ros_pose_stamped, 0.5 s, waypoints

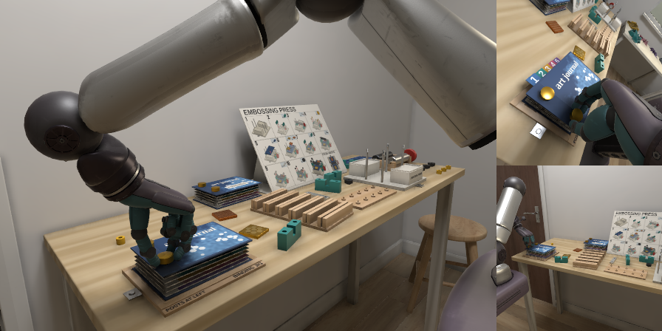R 499 221 67, 0 0 -100, 5 -100 0, 18, tips 15 31 124, 24 63 126, 5 64 125, -10 43 56, -22 42 51. Base. Camera 83 433 298, 71 -67 -21, -69 -72 -3
pose: {position: {x: 0.4993, y: 0.2212, z: 0.0667}, orientation: {x: 1.000, y: 0.027, z: 0.000, w: 0.002}}
gripper: {position: 0.0179}
thumb: {thumb_x: 0.0150, thumb_y: 0.0309, thumb_z: 0.1241}
index: {index_x: 0.0244, index_y: 0.0633, index_z: 0.1255}
middle: {middle_x: 0.0055, middle_y: 0.0642, middle_z: 0.1248}
ring: {ring_x: -0.0101, ring_y: 0.0432, ring_z: 0.0556}
little: {little_x: -0.0219, little_y: 0.0422, little_z: 0.0509}
base: {forward: 0.0000, left: 0.0000, turn_left: 0.000}

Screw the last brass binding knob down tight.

pose: {position: {x: 0.4997, y: 0.2197, z: 0.0690}, orientation: {x: 0.930, y: 0.368, z: 0.000, w: 0.000}}
gripper: {position: 0.0282}
thumb: {thumb_x: 0.0148, thumb_y: 0.0258, thumb_z: 0.1244}
index: {index_x: 0.0245, index_y: 0.0677, index_z: 0.1255}
middle: {middle_x: 0.0055, middle_y: 0.0689, middle_z: 0.1249}
ring: {ring_x: -0.0103, ring_y: 0.0427, ring_z: 0.0559}
little: {little_x: -0.0214, little_y: 0.0418, little_z: 0.0511}
base: {forward: 0.0001, left: -0.0001, turn_left: 0.000}
